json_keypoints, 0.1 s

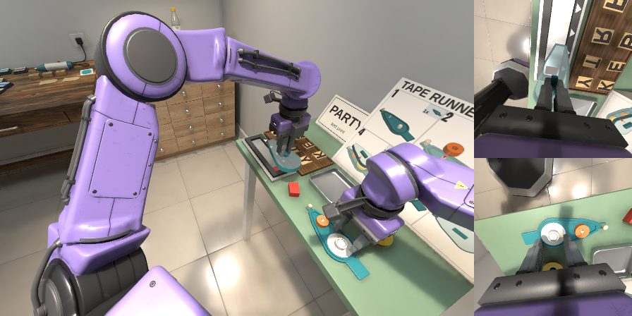R 427 -29 55, 0 0 -100, 49 87 0, 41. L 561 205 93, 0 0 -100, 87 -50 0, 11. Base. Camera 116 49 491, 58 43 -69, 60 -80 0
{"right": {"points": [427.4, -28.5, 174.9, 412.0, -55.2, 55.0, 442.1, -2.1, 54.8]}, "left": {"points": [561.2, 205.2, 212.6, 574.6, 197.7, 92.6, 547.9, 213.1, 92.6]}, "base": [0.0, 0.0, 0.000]}

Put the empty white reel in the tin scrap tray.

{"right": {"points": [427.4, -28.5, 163.8, 412.1, -55.1, 43.8, 442.2, -2.0, 43.7]}, "left": {"points": [561.1, 205.1, 212.6, 569.7, 200.2, 92.6, 552.3, 210.2, 92.6]}, "base": [0.2, 0.0, 0.000]}
